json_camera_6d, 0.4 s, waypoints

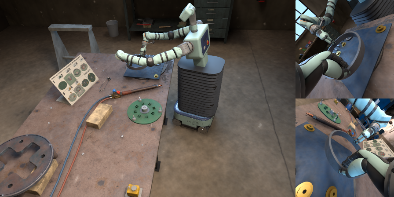R -42 -442 2333, 7 74 67, -58 57 -58, 0, tips 13 34 104, 17 46 106, 6 46 106. L -172 -313 2204, 7 74 67, -58 58 -57, 0, tips 13 -35 104, 18 -47 105, 4 -48 105. Base. Camera 1361, -7 -74 -67
{"right": {"position": [-0.042, -0.442, 2.333], "rotation": [0.810, 0.349, -0.472, -0.583, 0.572, -0.577], "gripper": 0.000, "thumb": [0.013, 0.034, 0.104], "index": [0.017, 0.046, 0.106], "middle": [0.006, 0.046, 0.106]}, "left": {"position": [-0.172, -0.313, 2.204], "rotation": [0.811, 0.353, -0.466, -0.581, 0.578, -0.573], "gripper": 0.000, "thumb": [0.013, -0.035, 0.104], "index": [0.018, -0.047, 0.105], "middle": [0.004, -0.048, 0.105]}, "base": [0.000, 0.000, 0.000]}

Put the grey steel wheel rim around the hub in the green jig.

{"right": {"position": [-0.041, -0.444, 2.332], "rotation": [0.810, 0.349, -0.472, -0.583, 0.573, -0.576], "gripper": 0.000, "thumb": [0.017, 0.065, 0.086], "index": [0.016, 0.023, 0.093], "middle": [0.004, 0.034, 0.099]}, "left": {"position": [-0.172, -0.315, 2.202], "rotation": [0.811, 0.352, -0.467, -0.581, 0.578, -0.573], "gripper": 0.000, "thumb": [0.017, -0.063, 0.087], "index": [0.016, -0.025, 0.094], "middle": [0.004, -0.038, 0.099]}, "base": [0.000, 0.001, 0.002]}
